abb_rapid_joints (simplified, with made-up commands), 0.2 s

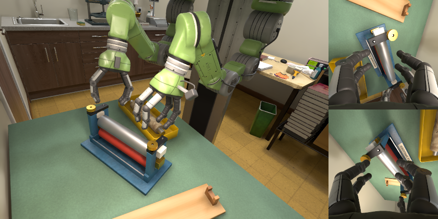R joints -10 18 60 51 128 140 -8, 640 -86 1041, 33 10 -94, -79 58 -21, 60, tips 18 -38 147, 18 38 147, -18 38 146, -18 -38 146. L joints -10 21 48 65 122 149 -68, 635 87 1039, 34 -11 -93, 88 -30 36, 60, tips 18 38 147, 18 -38 147, -18 -38 146, -18 38 147. Torso joints 688. Base. Camera 955 312 1336, -72 -43 -54, -57 81 11
T_ROB_R: MoveAbsJ [-10.2,17.5,60.3,51.4,128.4,140.5,-8.3], v10, fine, tool0;
T_ROB_R: g_MoveTo 59.7;
T_ROB_R: Set_thumb [18.4,-37.7,146.7];
T_ROB_R: Set_index [18.4,38.0,146.7];
T_ROB_R: Set_middle [-18.4,37.5,146.4];
T_ROB_R: Set_ring [-18.4,-37.7,146.3];
T_ROB_L: MoveAbsJ [-10.0,20.5,48.2,65.3,122.5,148.8,-67.6], v10, fine, tool0;
T_ROB_L: g_MoveTo 59.9;
T_ROB_L: Set_thumb [18.2,37.8,146.6];
T_ROB_L: Set_index [18.4,-38.1,147.0];
T_ROB_L: Set_middle [-18.4,-37.6,146.3];
T_ROB_L: Set_ring [-18.4,37.5,146.6];
Set_torso [687.9];
Set_base [0.0,0.0,0.0];

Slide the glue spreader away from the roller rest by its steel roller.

T_ROB_R: MoveAbsJ [-10.7,11.5,63.5,54.5,133.3,134.5,-27.9], v150, fine, tool0;
T_ROB_R: g_MoveTo 60.1;
T_ROB_R: Set_thumb [18.5,-37.8,146.7];
T_ROB_R: Set_index [18.4,37.8,146.7];
T_ROB_R: Set_middle [-18.4,37.5,146.5];
T_ROB_R: Set_ring [-18.4,-37.5,146.4];
T_ROB_L: MoveAbsJ [-10.4,18.9,43.1,73.9,125.5,145.8,-51.9], v200, fine, tool0;
T_ROB_L: g_MoveTo 60.6;
T_ROB_L: Set_thumb [18.2,38.4,146.6];
T_ROB_L: Set_index [18.4,-38.6,147.0];
T_ROB_L: Set_middle [-18.4,-36.9,146.8];
T_ROB_L: Set_ring [-18.4,37.4,146.7];
Set_base [0.0,0.1,0.0];
